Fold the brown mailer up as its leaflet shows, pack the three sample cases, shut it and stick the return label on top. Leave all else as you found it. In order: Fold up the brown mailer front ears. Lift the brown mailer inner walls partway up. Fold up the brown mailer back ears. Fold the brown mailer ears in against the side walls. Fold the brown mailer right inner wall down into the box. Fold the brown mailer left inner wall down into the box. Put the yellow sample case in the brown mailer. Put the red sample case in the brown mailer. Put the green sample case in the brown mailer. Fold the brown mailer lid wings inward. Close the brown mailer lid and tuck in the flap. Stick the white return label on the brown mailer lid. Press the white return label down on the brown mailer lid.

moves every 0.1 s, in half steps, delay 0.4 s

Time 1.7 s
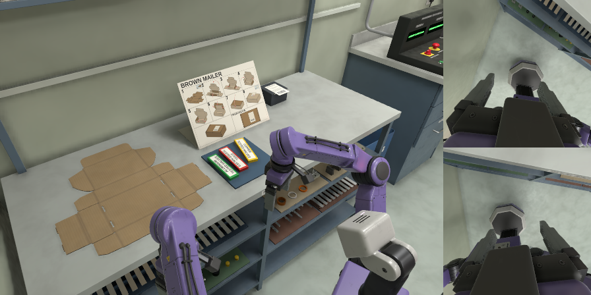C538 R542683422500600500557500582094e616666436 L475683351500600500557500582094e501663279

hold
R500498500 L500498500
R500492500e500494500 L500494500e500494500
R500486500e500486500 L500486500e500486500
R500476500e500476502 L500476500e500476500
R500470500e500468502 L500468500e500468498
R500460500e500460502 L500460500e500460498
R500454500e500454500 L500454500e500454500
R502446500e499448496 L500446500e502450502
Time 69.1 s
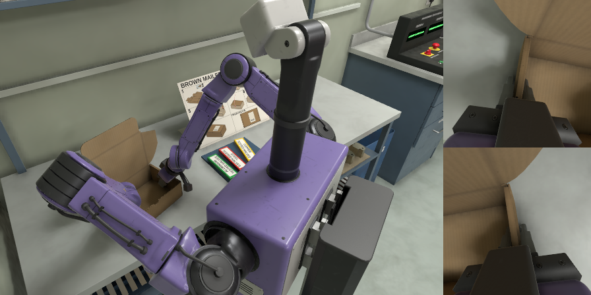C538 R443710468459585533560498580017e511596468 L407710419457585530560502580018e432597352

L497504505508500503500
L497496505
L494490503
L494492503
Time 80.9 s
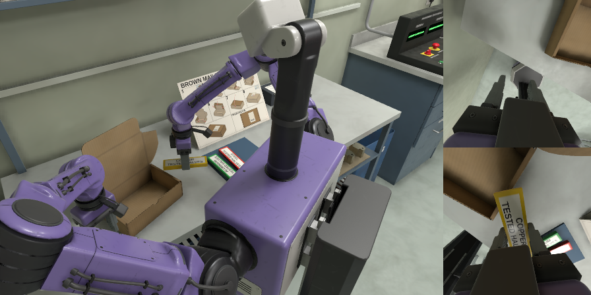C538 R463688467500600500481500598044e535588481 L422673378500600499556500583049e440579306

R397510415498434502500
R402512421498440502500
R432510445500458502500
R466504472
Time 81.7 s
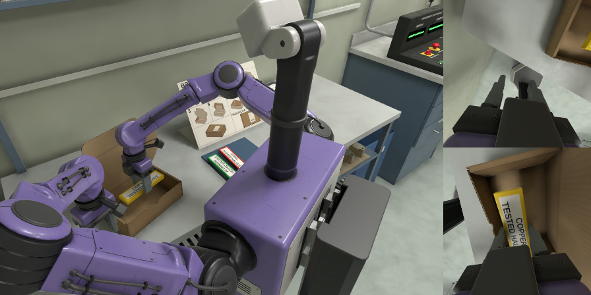C538 R430689439500600500420500560044e504603464 L422673378500600499556500583049e440579306

hold
R498498500
hold
hold
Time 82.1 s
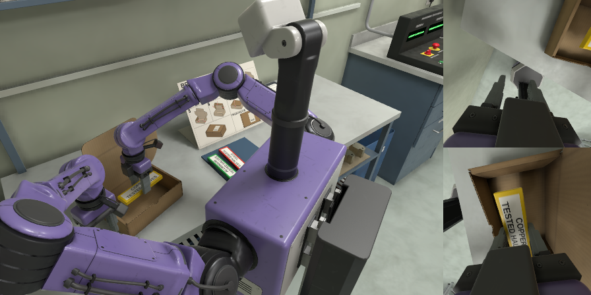C538 R430689439499600500420499560044e504603464 L422673378500600499556500583049e440579306

R500500500
hold
hold
hold
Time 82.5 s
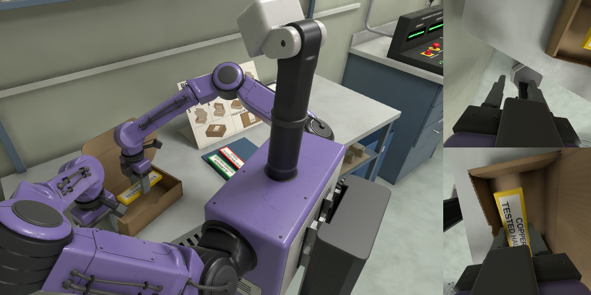C538 R430689439500600500420499560044e504603464 L422673378500600499556500583049e440579306

R495534507500502500500
R489568512e482548501
R489596510
R491598505
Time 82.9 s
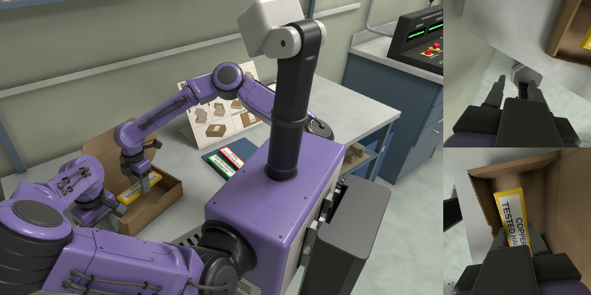C538 R430689439500600500420499560044e504603464 L422673378500600499556500583049e440579306

R496584503
R500564500
R502536500
R502516500500500502518
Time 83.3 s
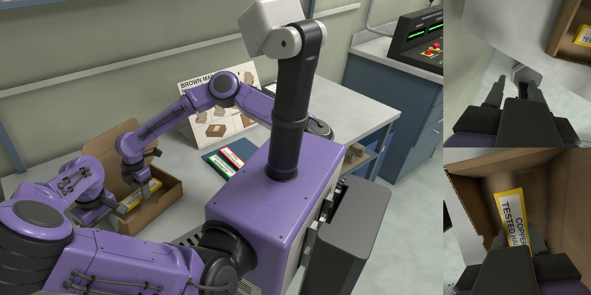C538 R429701441500600500420500560044e502609464 L422673378500600499556500583049e440579306

hold
R500500500
hold
hold
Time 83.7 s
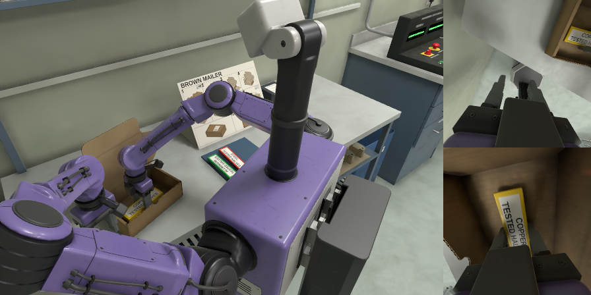C538 R428712441500600500420500560044e499617462 L422673378500600499556500583049e440579306

hold
hold
hold
R502500500
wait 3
R500444500e511470509
R504390501500504500500e524438515
R525366517500516500500
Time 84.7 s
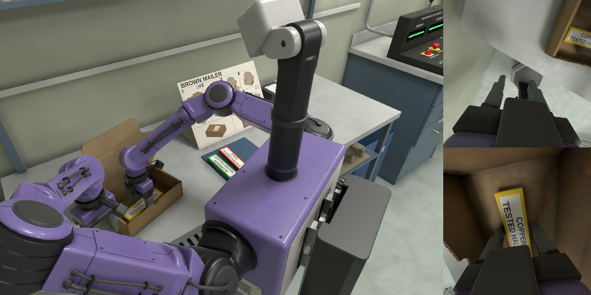C538 R429712441499600500420499560062e499617463 L422673378500600499556500583049e440579306

R553384533500530498500
R585422557498548498500
R605458574498560498497e593430558
R617484585498568498500e601442557
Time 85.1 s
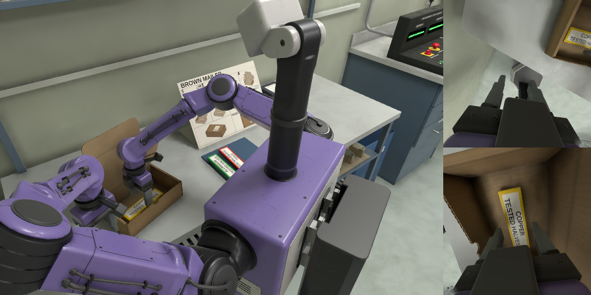C538 R429698442499600500422499563062e503608465 L422673378501600499556500583049e440579306

R619498586500572498500e600454549
R617506585500574498500e599462541
R615510583500574498500
R613514583500574498500
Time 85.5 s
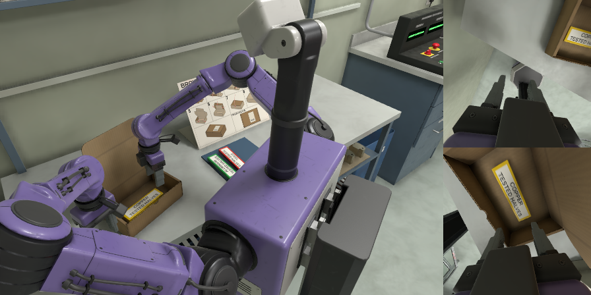C538 R446688453499600500447499585059e518594474 L422673378500600499556500583049e440579306

R611516584500572498500
R607518584500572498500e588486520
R604520582500572498500e585492518
R602520581500574498500e581494513
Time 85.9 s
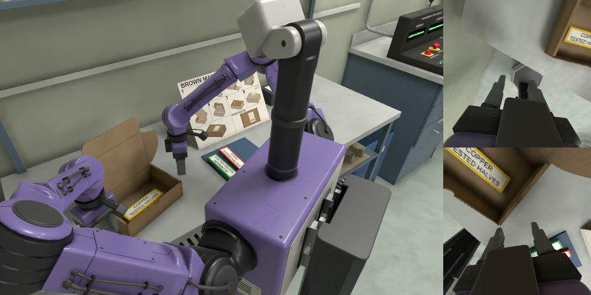C538 R464689466499600500484500599059e532589480 L422673378501600499556500583049e440579306

R602520579500574498500
R600520579500574498500
R600520577500574498497
R600520577500572498500e562498497
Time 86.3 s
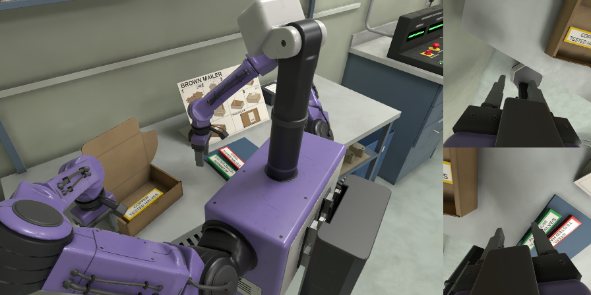C538 R482692481499600500528500596059e548586483 L422673378500600499556500583049e440579306

R595518572500568498500e556500496
R566514551500548500500
hold
hold
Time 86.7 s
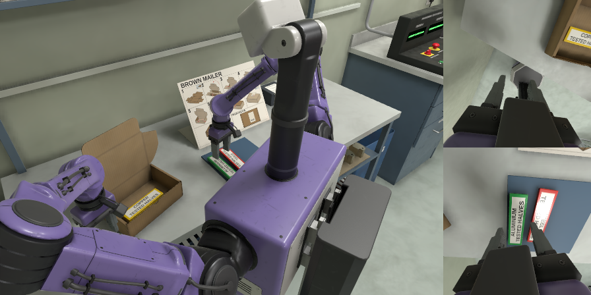C538 R502696497499600500571501570056e564584484 L422673378500600499556500583049e440579306

R502500500502502498500
hold
hold
hold
